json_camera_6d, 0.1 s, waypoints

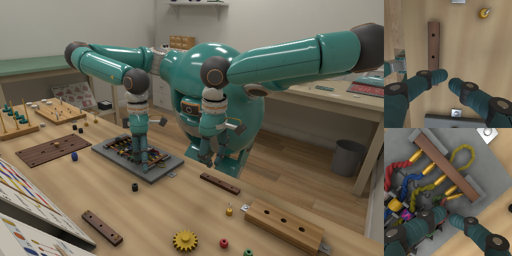R -158 93 740, -2 95 33, 21 32 -92, 49, tips 0 -10 145, 12 104 128, -12 8 147. L 52 86 635, -1 88 47, -61 37 -70, 48, tips 0 9 145, 12 -9 146, -12 -103 128. Base. Camera 434, 4 -91 -42
{"right": {"position": [-0.158, 0.093, 0.740], "rotation": [0.978, -0.048, 0.204, 0.209, 0.323, -0.923], "gripper": 0.049, "thumb": [0.000, -0.010, 0.145], "index": [0.012, 0.104, 0.128], "middle": [-0.012, 0.008, 0.147]}, "left": {"position": [0.052, 0.086, 0.635], "rotation": [0.793, 0.288, -0.536, -0.609, 0.368, -0.703], "gripper": 0.048, "thumb": [0.000, 0.009, 0.145], "index": [0.012, -0.009, 0.146], "middle": [-0.012, -0.103, 0.128]}, "base": [0.000, 0.000, 0.000]}

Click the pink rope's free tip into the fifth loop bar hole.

{"right": {"position": [-0.161, 0.081, 0.734], "rotation": [0.978, -0.045, 0.202, 0.206, 0.318, -0.926], "gripper": 0.049, "thumb": [0.000, -0.010, 0.146], "index": [0.012, 0.104, 0.128], "middle": [-0.012, 0.009, 0.147]}, "left": {"position": [0.051, 0.087, 0.634], "rotation": [0.793, 0.288, -0.536, -0.609, 0.368, -0.703], "gripper": 0.048, "thumb": [0.000, 0.009, 0.145], "index": [0.012, -0.008, 0.146], "middle": [-0.012, -0.103, 0.128]}, "base": [0.000, 0.000, 0.000]}
